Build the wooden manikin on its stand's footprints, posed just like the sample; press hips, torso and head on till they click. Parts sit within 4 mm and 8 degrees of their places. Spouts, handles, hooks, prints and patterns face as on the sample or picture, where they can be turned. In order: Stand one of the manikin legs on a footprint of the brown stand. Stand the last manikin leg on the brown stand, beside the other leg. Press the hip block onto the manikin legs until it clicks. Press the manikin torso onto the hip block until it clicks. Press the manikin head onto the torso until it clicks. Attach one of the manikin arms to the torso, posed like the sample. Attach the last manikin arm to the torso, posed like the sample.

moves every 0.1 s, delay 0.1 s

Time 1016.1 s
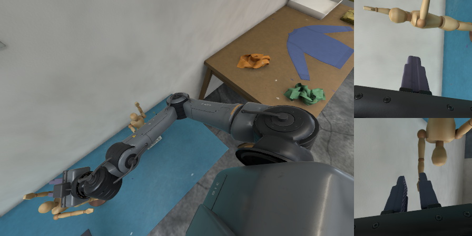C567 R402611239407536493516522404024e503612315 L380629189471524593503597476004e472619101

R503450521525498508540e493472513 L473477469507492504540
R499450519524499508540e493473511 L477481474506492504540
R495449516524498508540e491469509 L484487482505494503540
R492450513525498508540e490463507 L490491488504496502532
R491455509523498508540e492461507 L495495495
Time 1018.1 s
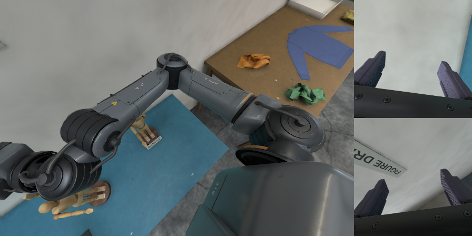C567 R399565252401509506505587451094e495577325 L365617172456509589497599489094e472620102

done
